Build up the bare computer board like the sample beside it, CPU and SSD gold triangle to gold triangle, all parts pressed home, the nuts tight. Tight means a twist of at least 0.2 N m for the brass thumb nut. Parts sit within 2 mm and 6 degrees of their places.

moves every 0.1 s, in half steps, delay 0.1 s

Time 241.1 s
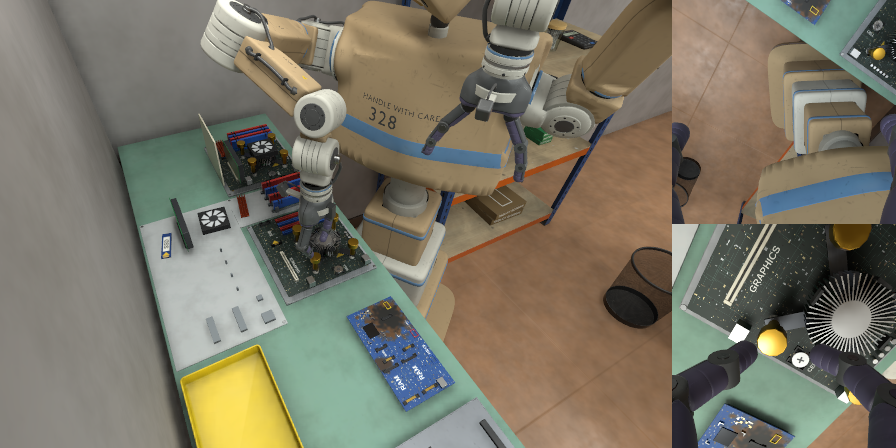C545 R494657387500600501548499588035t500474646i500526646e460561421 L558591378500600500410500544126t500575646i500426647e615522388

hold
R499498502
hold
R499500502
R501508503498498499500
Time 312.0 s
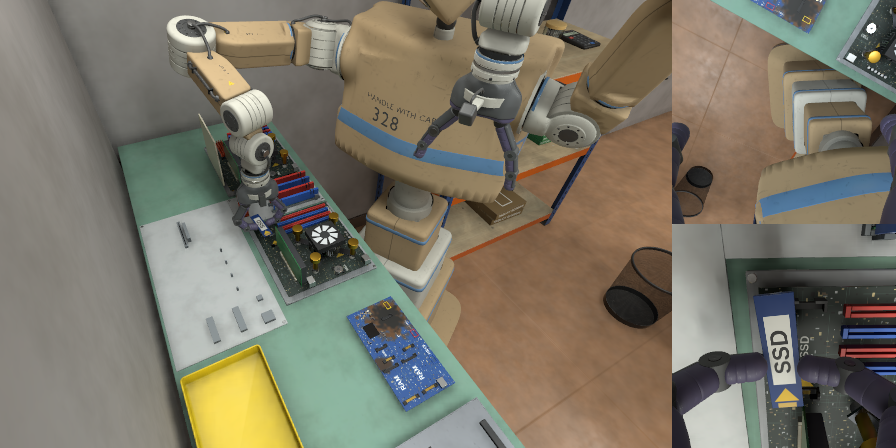C545 R462671414499600500589501545018t500482629i500516630e431579449 L554591374500600500415500552126t500575646i500426647e612522379

hold
hold
hold
hold
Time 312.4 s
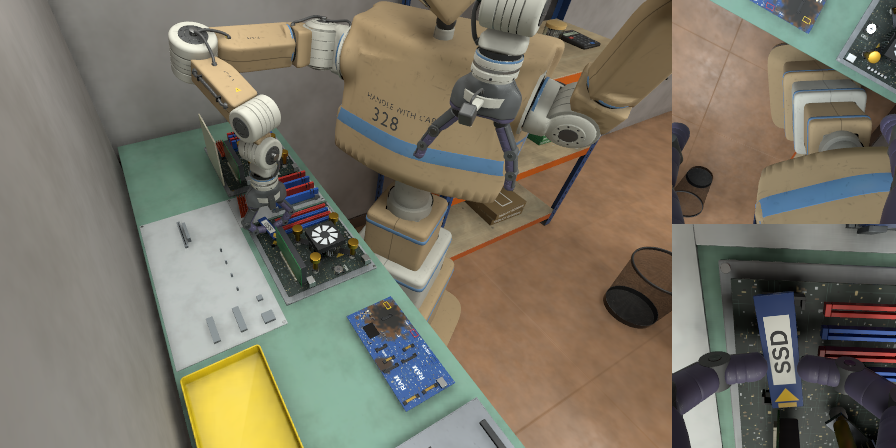C545 R465673414500600500588500548018t500482629i500516630e431580447 L554591374500600500415500552126t500575646i500426647e612522379

hold
R500498500
hold
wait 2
R502500500500506502500
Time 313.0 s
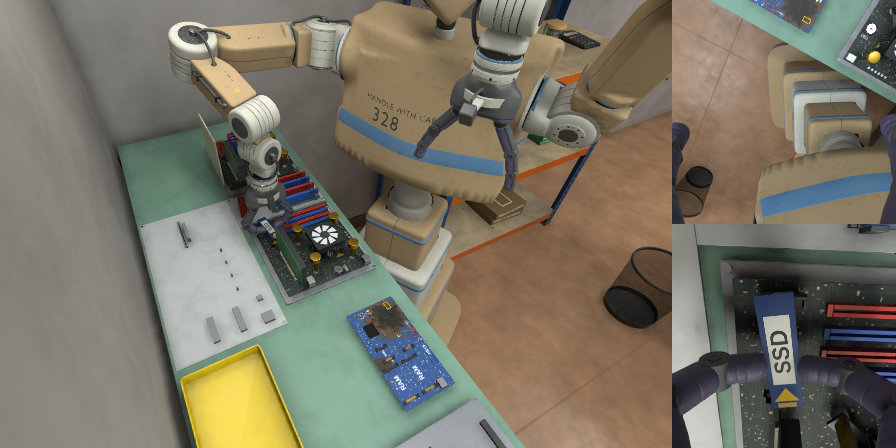C545 R465674414500600500588500548018t500482629i500516630e431580448 L554591374500600500415500552126t500575646i500426647e612522379

R502500498500512502500
R505500497498514502500
R505498497498512502500
R505498497498512502500
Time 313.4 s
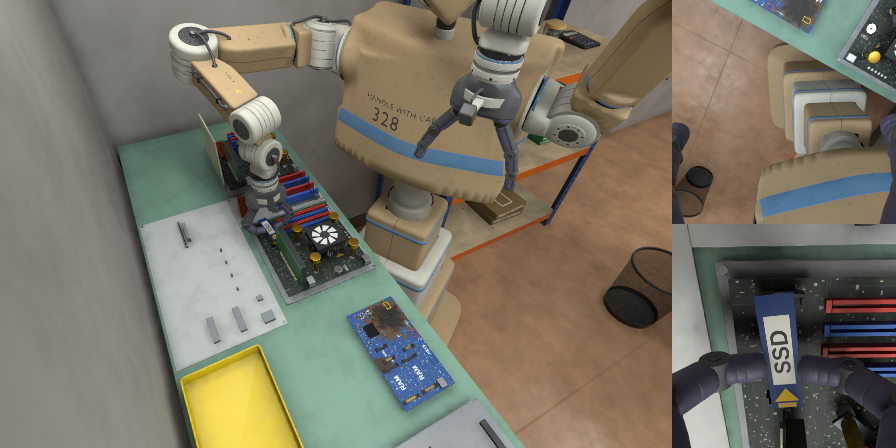C545 R465674414499600499591501542018t500482629i500516630e432581447 L554591374500600500415500552126t500575646i500426647e612522379

R504500499498512502500
R504504499500508500500
R502506500
R500508502500500500500
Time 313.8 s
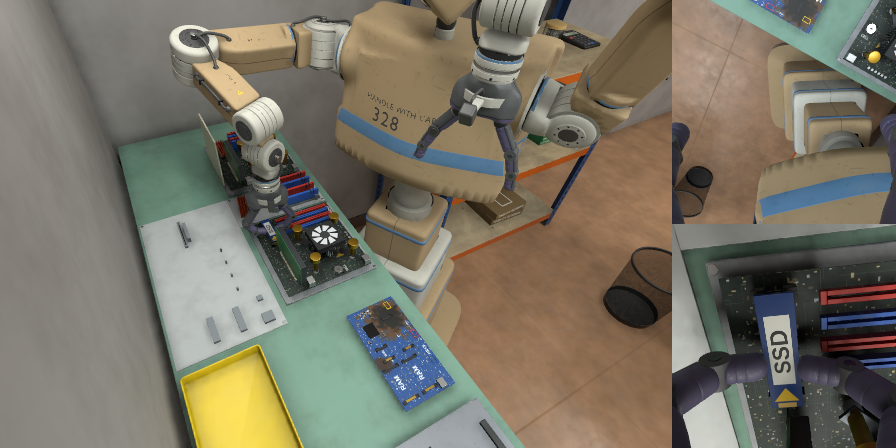C545 R466675413499600498594502534018t500482629i500516630e432581446 L554591374500600500415500552126t500575646i500426647e612522379

R502508502
R502504502
hold
hold
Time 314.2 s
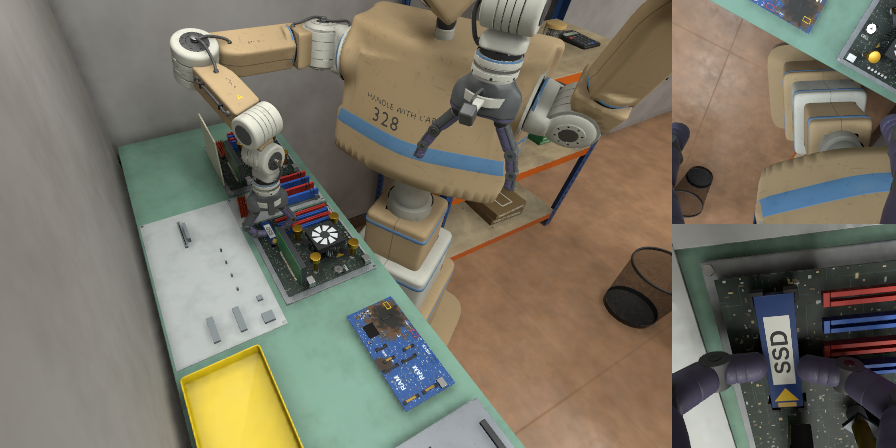C545 R466676413499600498594502534018t500482629i500516629e432583446 L554591374500600500415500552126t500575646i500426647e612522379

R502506502t500511494i500484491
R502514502t500520487i500472480e503504495
R502520502t500526481i500465470
R502524502t500524483i500466472
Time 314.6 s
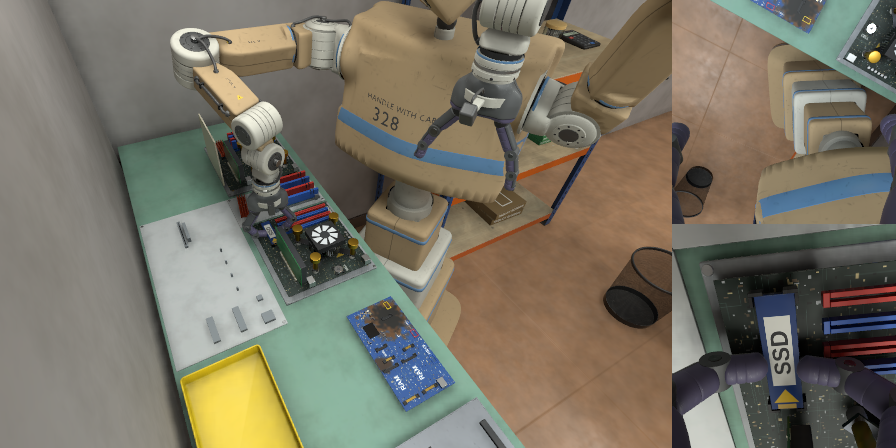C545 R466677413499600498594501535017t500482629i500515628e432582446 L554591374500600500415500552126t500575646i500426647e612522379

R500524502t500522486i500468477
R500522502t500521487i500471481
R500512502t500518489i500473484
R500500502t500516491i500476487
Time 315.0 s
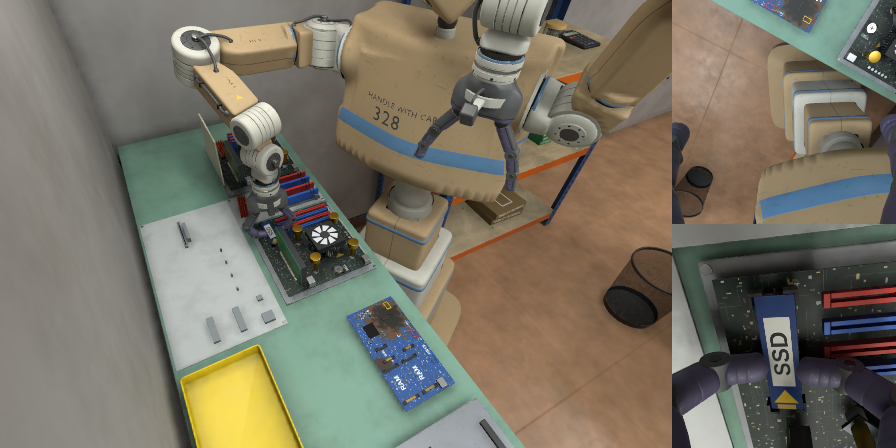C545 R466677413500600498594500535016t500482629i500515627e432582446 L554591374500600500415500552126t500575646i500426647e611522378

Rt500514493i500479490
R502500502
hold
hold
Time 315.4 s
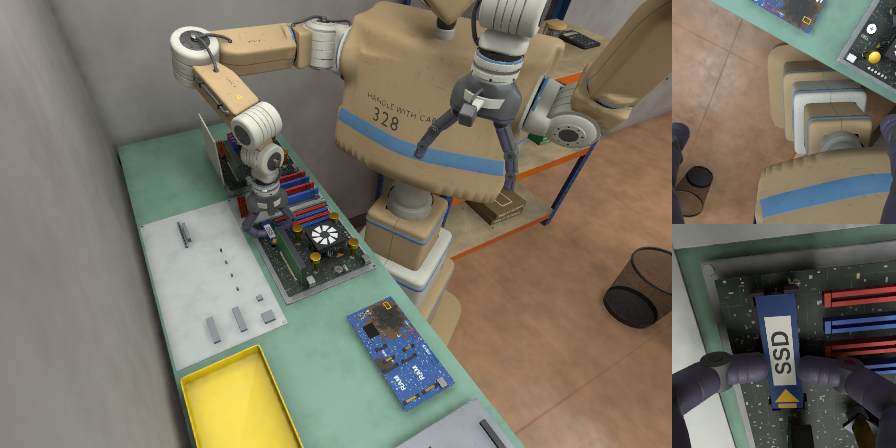C545 R466676413499600498594501535016t500483629i500516629e432582446 L554591373500600500415500552126t500575646i500426647e612522379

Rt500510495i500484492
Rt500503499i500494498
Rt500499500i500501500
R502500502t500497500i500503500
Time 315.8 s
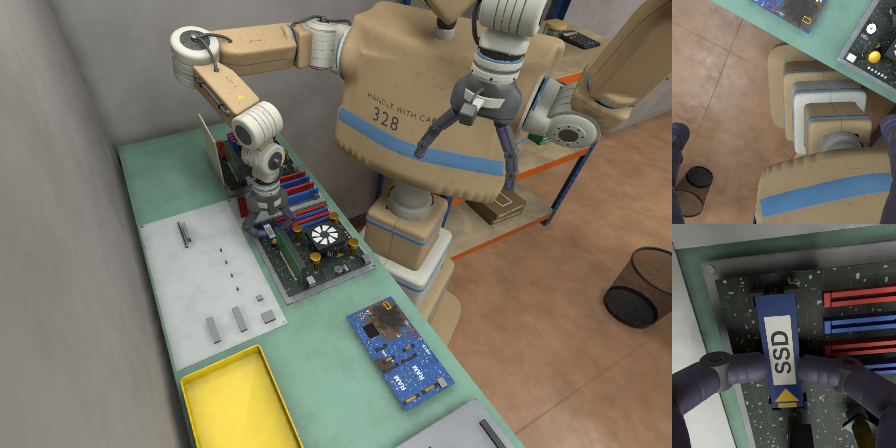C545 R466676413499600498594502535017t500482629i500515629e432582446 L554591374500600500415500552126t500575646i500426647e612522379

Rt500496500i500504500
hold
Ri500504501
hold
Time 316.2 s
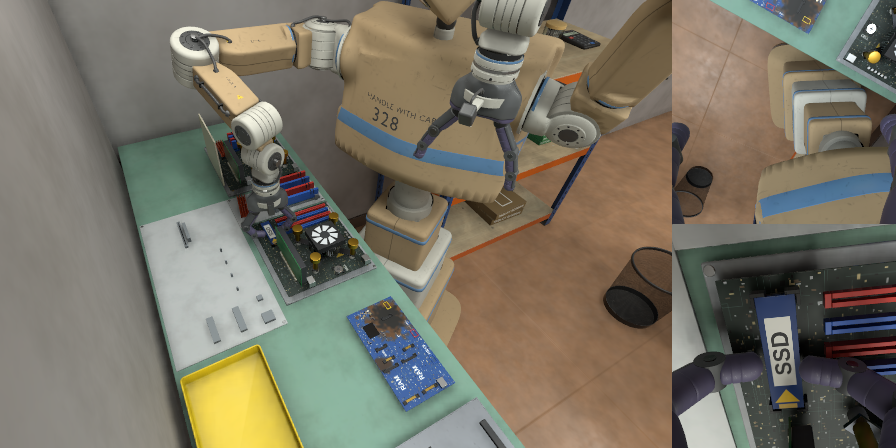C545 R465677413499600498594502534022t500478629i500517628e432582446 L554591374500600500415500552126t500575646i500426647e612522379

Ri500504501
R504490501
R502484500500496500500i500504502
R499486504502484500500i500502501
R497494505502474498500
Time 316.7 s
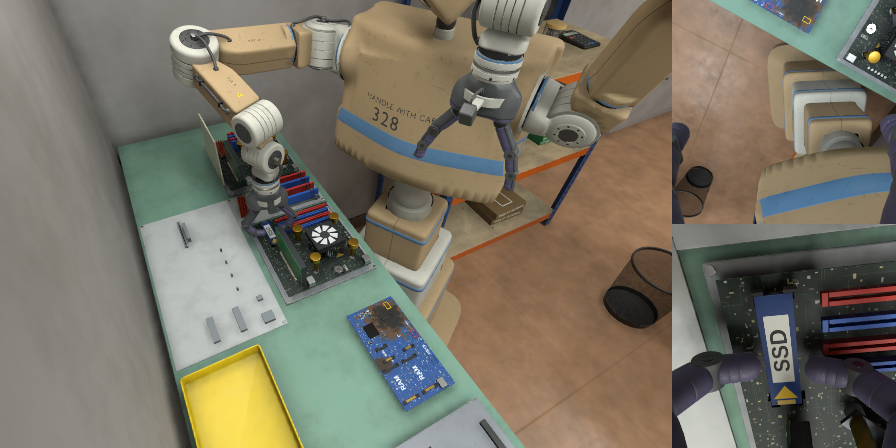C545 R466675413499600499594501535027t500478629i500521629e432581446 L554591374500600500415500552126t500575646i500426647e612522379

R497498503502480498500
Rt500500501
hold
Ri500500501
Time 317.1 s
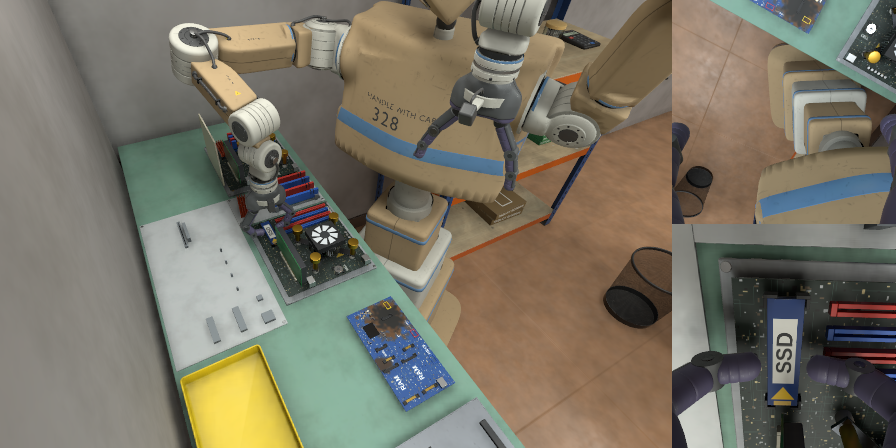C545 R465675414500600500588500547027t500478630i500522630e432581447 L554591374500600500415500552126t500575646i500426647e612522379

Rt500505500i500496501
R502496502
R502494502i500495500
Rt500503500i500495500
Ri500495500
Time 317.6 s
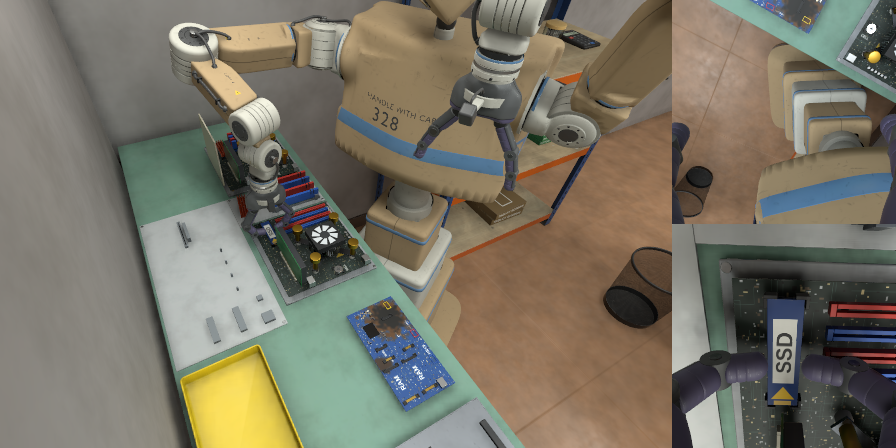C545 R465675414500600500588500547019t500482630i500518631e432580447 L554591374500600500415500552126t500575646i500426647e612522379

Rt500503500i500495500
Rt500503500i500495500
Rt500504500i500495500
Rt500504500i500495500
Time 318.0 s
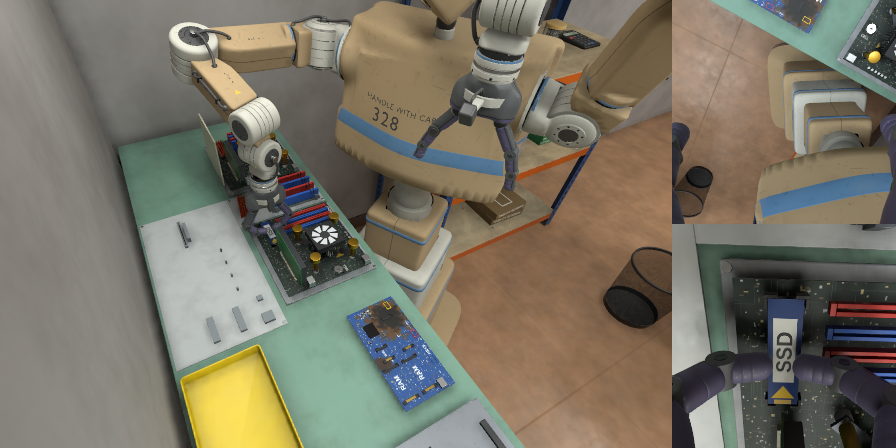C545 R465674414500600500588500547010t500485630i500512631e432580447 L554591374500600500415500552126t500575646i500426647e612522379

Rt500504500i500495500
R502498500t500504500i500495500
R502506500t500504500
R502514500t500504500
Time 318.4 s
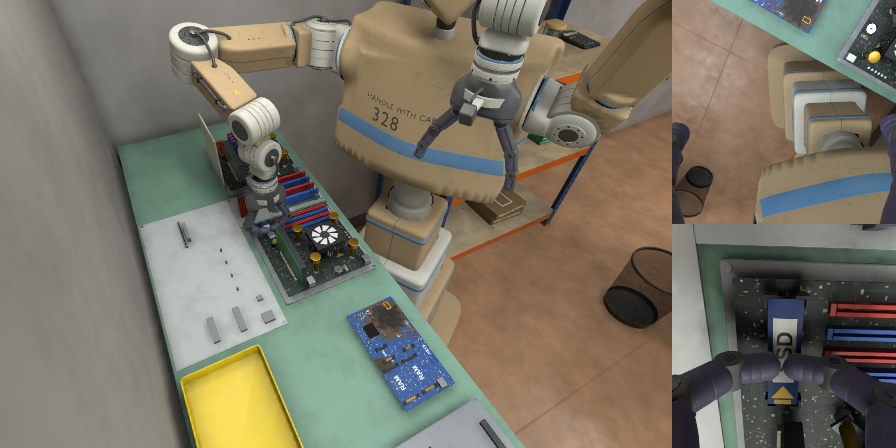C545 R465674414500600500588500547000t500490630i500507631e432580447 L554591374500600500415500552126t500575646i500426647e612522379

R502520502t500500499i500498499
R502524502t500509493i500484489
R502522502t500518487i500472477
R500516502t500523482i500467468
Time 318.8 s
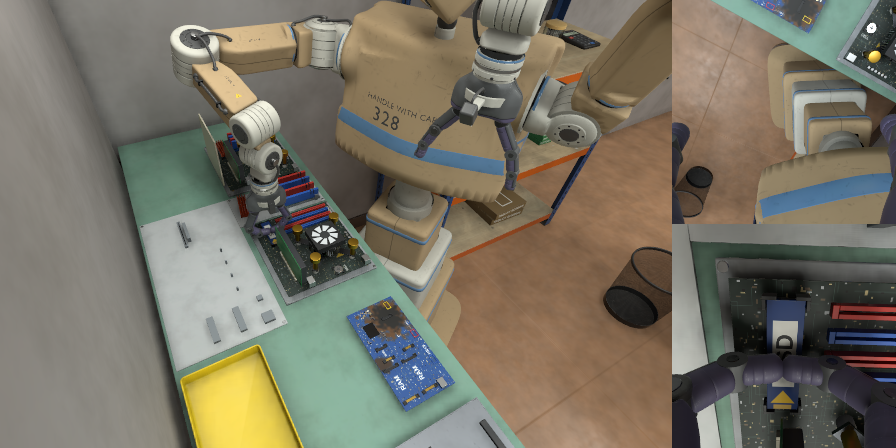C545 R465676414500600500588500547000t500493627i500505628e432582447 L554591374500600500415500552126t500575646i500426647e612522378

R500498502i500467470
R502482502
R502480502i500467468
Rt500522480i500466465
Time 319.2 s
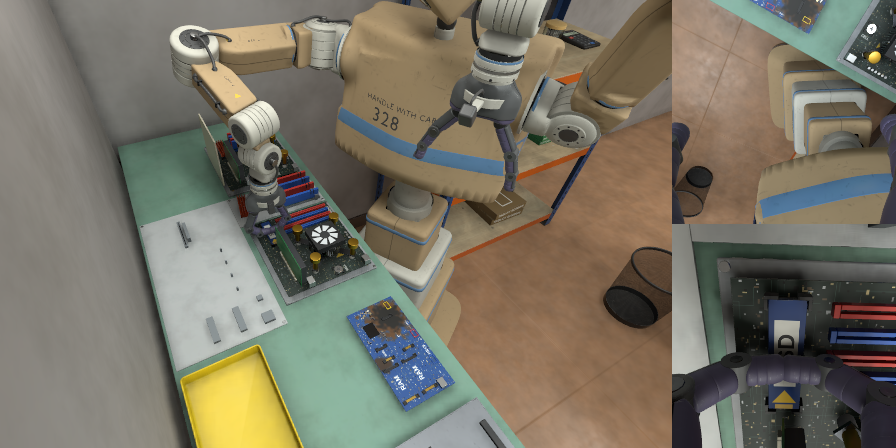C545 R465676414500600500588500547000t500494628i500504629e432581447 L554591373500600500415500552126t500575646i500426647e612522378

Rt500523480
hold
hold
hold
R502486502t500522481i500468467
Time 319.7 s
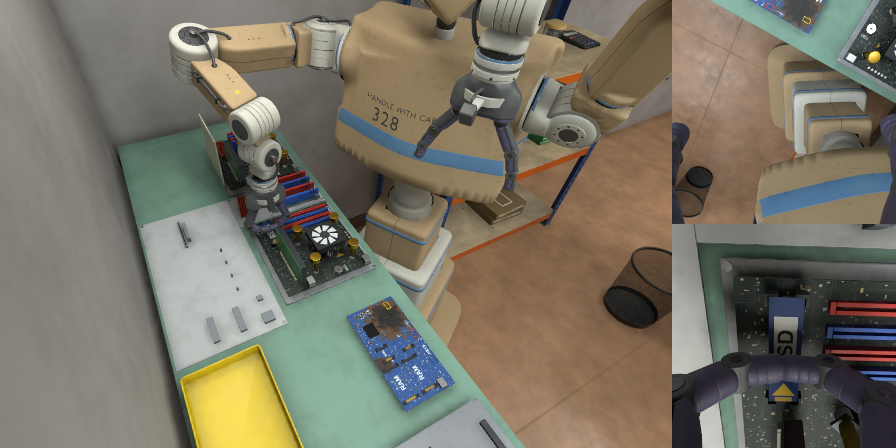C545 R465674414500600500588500547000t500494628i500504629e432580447 L554591374500600500415500552126t500575646i500426647e612522379

R498476508t500511490i500481481
R474476535500506500500t500492500i500506497
R447484566500512500500t500479502i500523501
R433492586500516500500t500479504i500524503
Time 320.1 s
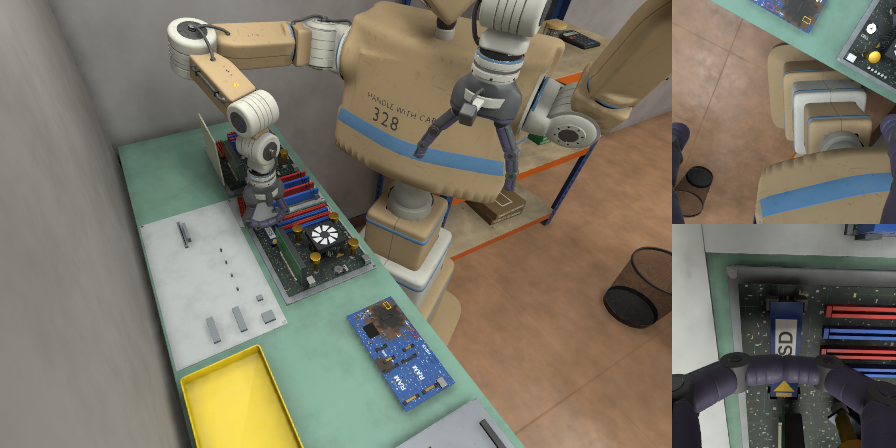C545 R463671416500600500589500546000t500493627i500504628e430578451 L554591373500600500415500552126t500575646i500426647e612522379

R432498590500516500500i500518504
R437504583500514500500t500496500
R443512574502514500500i500502500
R463520547t500501499
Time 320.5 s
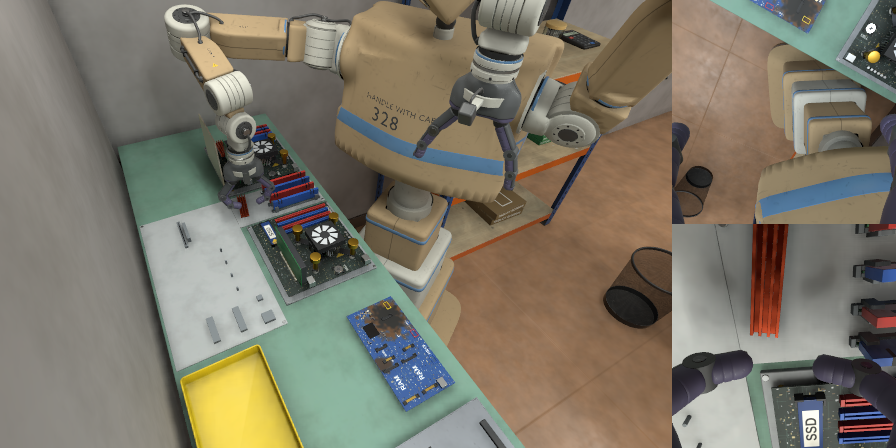C545 R448671434500600499594500535037t500472631i500526631e422580476 L554591374500600500415500552126t500575646i500426647e612522378

R483524523502504502500
R496516509t500501500i500499500
hold
Rt500501500
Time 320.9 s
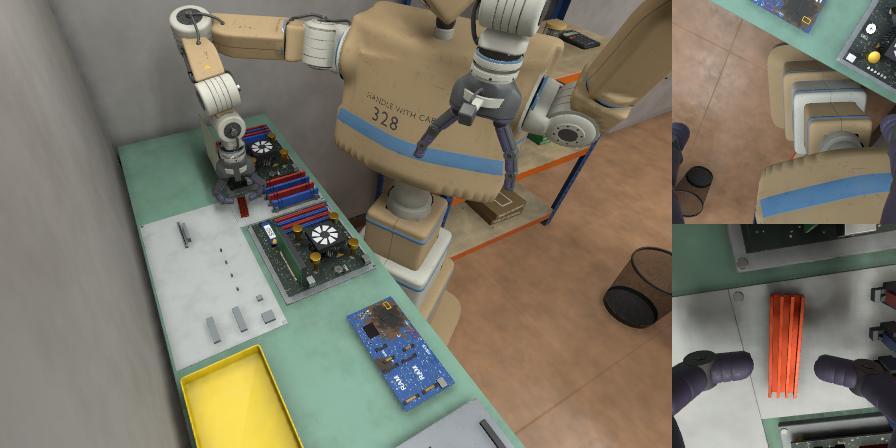C545 R443675441500600500595500531037t500473630i500526631e421584484 L554591374500600500415500552126t500575646i500426647e612522378

hold
hold
hold
R502496498e498492498
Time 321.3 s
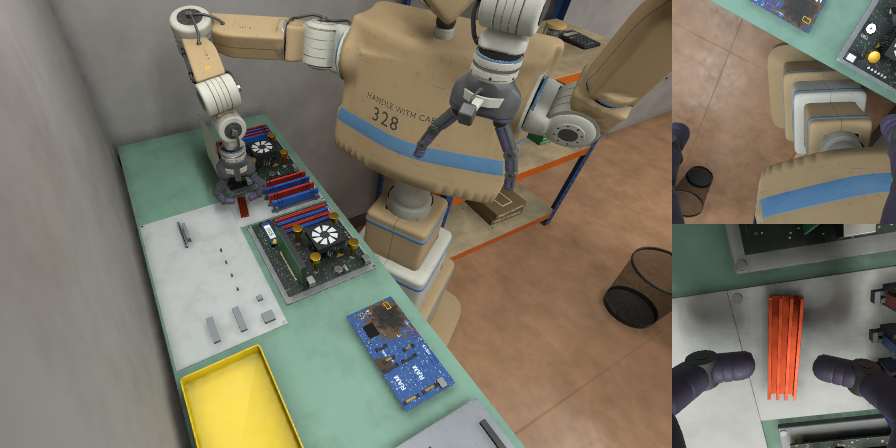C545 R443675441500600500595500531035t500474630i500525631e421584484 L554591374500600500415500552126t500575646i500426647e612522378

hold
R504496501
hold
hold
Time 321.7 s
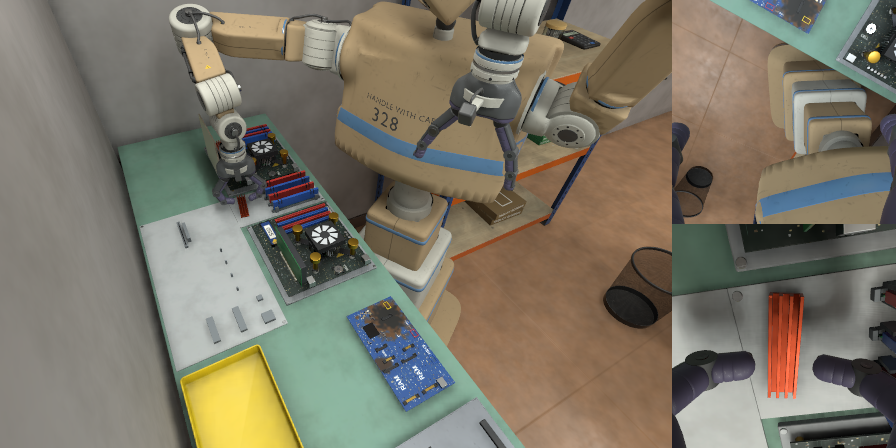C545 R443675441500600500595500531035t500474630i500525631e421583483 L554591374500600500415500552126t500575646i500426647e612522379

hold
R502506500
R502516500
R502520500
R502518500t500505500i500494500
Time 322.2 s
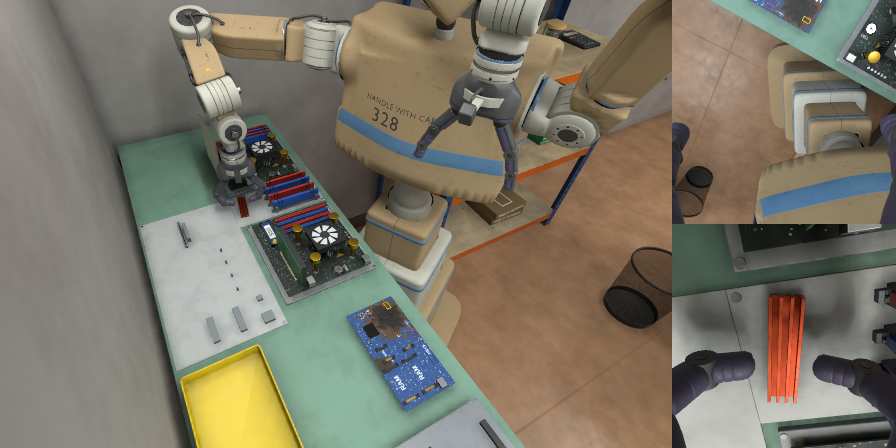C545 R443677441500600500595500531035t500474630i500525631e421584483 L554591374500600500415500552126t500575646i500426647e612522379

R502510500498500500500t500511500i500488500
Rt500511500i500488500
Rt500508500i500495500
Rt500496499i500497498
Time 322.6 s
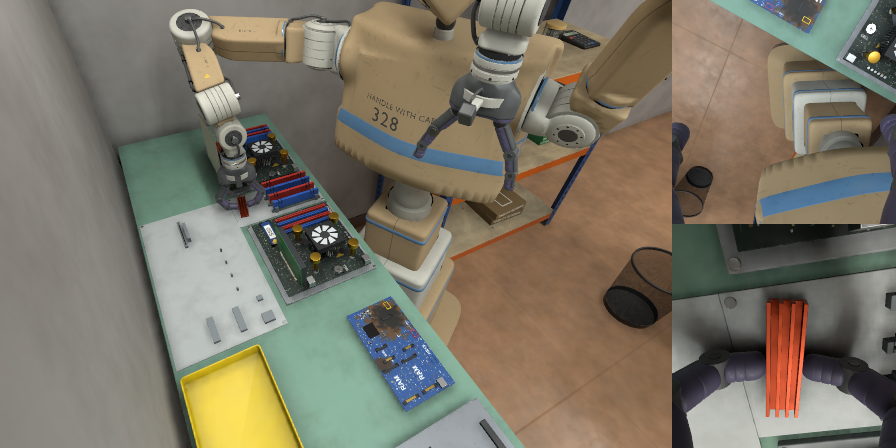C545 R443680441500600500595500531019t500482631i500517631e421585483 L554591374500600500415500552126t500575646i500426647e612522379

Rt500499497i500491495
Rt500504495i500486491
Rt500508495i500487493
Rt500511495i500487494
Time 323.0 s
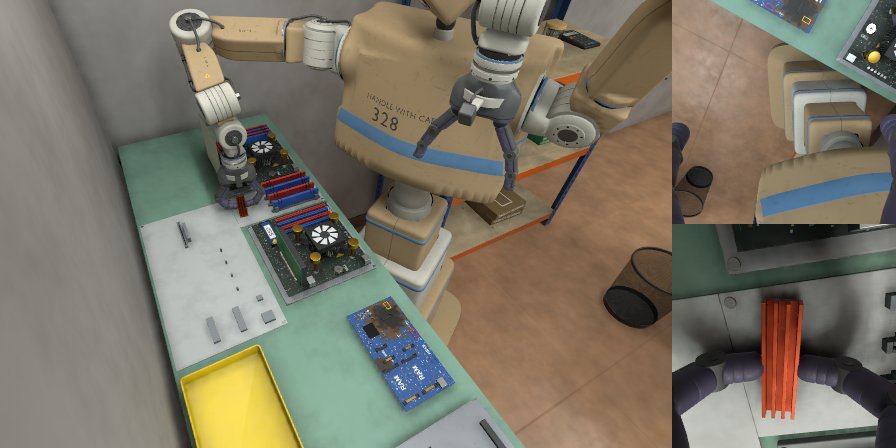C545 R443680441500600499595500531018t500480629i500514629e421585483 L554591374500600500415500552126t500575646i500426647e612522379

Rt500510496
hold
Ri500485493
hold
R502494502
R502488502
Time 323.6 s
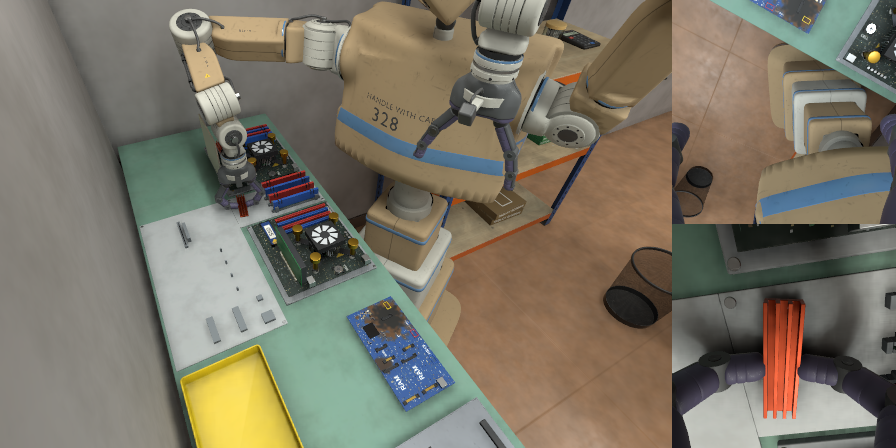C545 R443680441500600499595500531017t500482629i500515630e421585483 L554591374500600500415500552126t500575646i500426647e612522379

R504478499
R515464485500498500500
R529454467500494500500
R551464441502488500500
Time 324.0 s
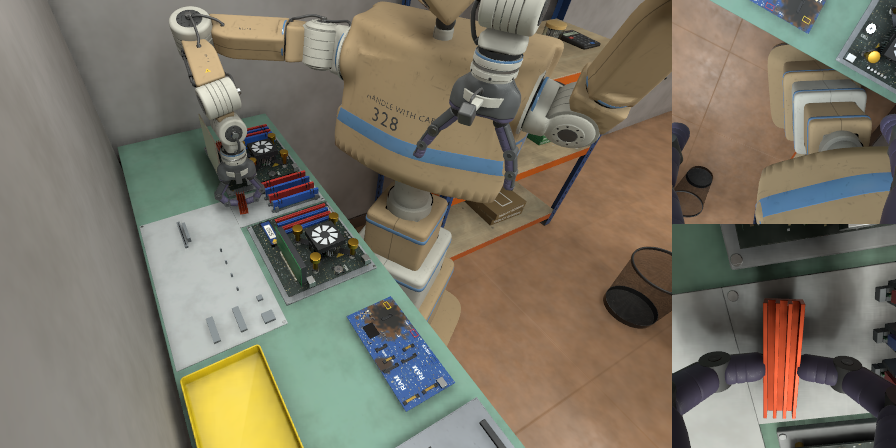C545 R444676440500600499595500532017t500482629i500515630e421583482 L554591374500600500415500552126t500575646i500426647e612522379

R570476419502484500500
R579490408500482500500e536486371
R576496412500482500500e542488382
R559504435500486500500
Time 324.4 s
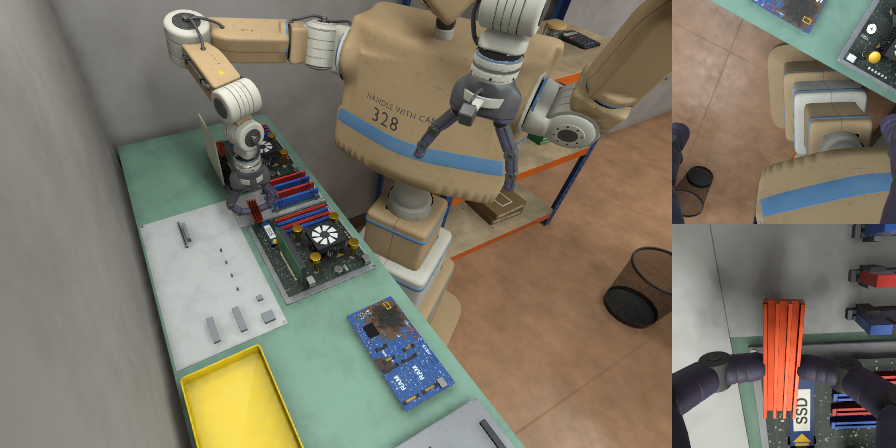C545 R456671424500600500591500541017t500482629i500515630e426579460 L554591373500600500415500552126t500575646i500426647e612522379

R537508463498492498500
R518506483
R505500497498498500500
hold
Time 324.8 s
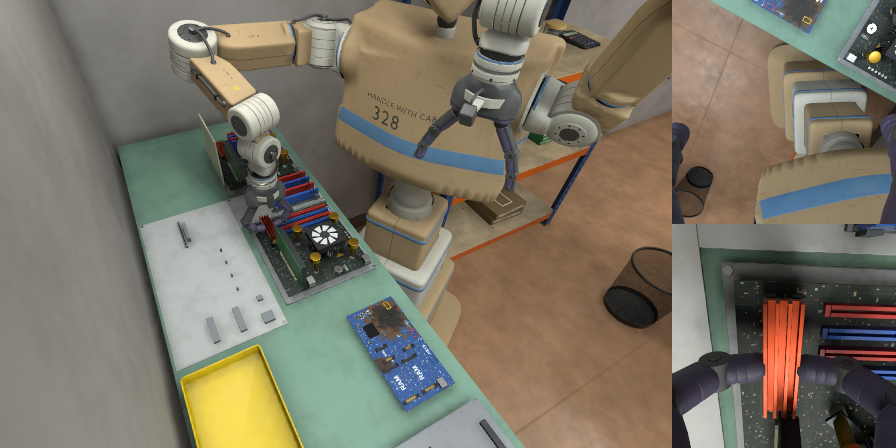C545 R465673414500600500588499548016t500482629i500515630e431580448 L554591374500600500415500552126t500575646i500426647e612521378

hold
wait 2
R502498502
hold
hold
